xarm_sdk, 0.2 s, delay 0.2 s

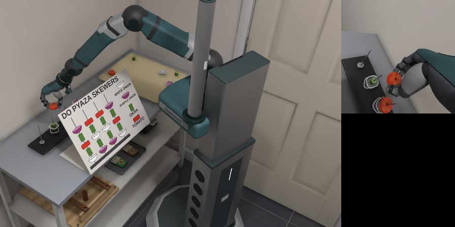R 504 497 169, 0 0 -100, 68 73 0, 32, tips 15 21 124, 22 68 126, 4 69 125. Base. Camera -851 987 1345, 56 -50 -66, -63 -78 5
arm.set_servo_cartesian([503.6, 496.9, 169.3, -180.0, 0.2, 137.1])
arm.set_gripper_position(286)
arm.move_thumb(15.4, 21.3, 124.2)
arm.move_index(21.6, 68.5, 125.7)
arm.move_middle(4.2, 68.7, 125.3)
base.move(0.0, 0.0, 0.0)

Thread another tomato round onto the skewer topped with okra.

arm.set_servo_cartesian([488.8, 520.9, 159.5, -179.9, 0.1, 139.2])
arm.set_gripper_position(155)
arm.move_thumb(16.1, 30.7, 122.7)
arm.move_index(21.3, 62.3, 124.4)
arm.move_middle(4.3, 65.7, 124.4)
base.move(0.1, 0.0, 0.0)
